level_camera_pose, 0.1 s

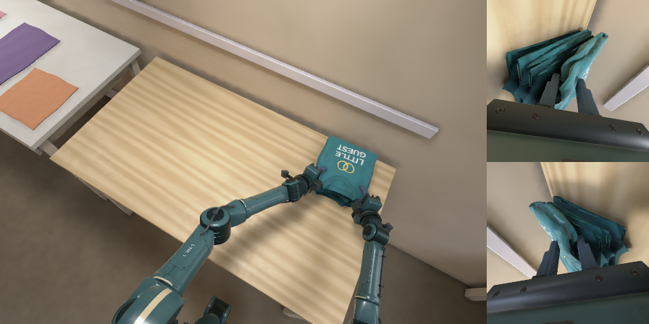R 472 959 379, 13 46 88, -24 87 -43, 30. L 337 959 461, 69 46 55, 23 -87 44, 29. Base. Camera 1844, 3 89 46, 100 -3 0
R618740345513546588476587457030 L584740365569546555523413544029 B500500500

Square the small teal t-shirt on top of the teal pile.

R618739345513547588476587457030 L584740365569547555523414545030
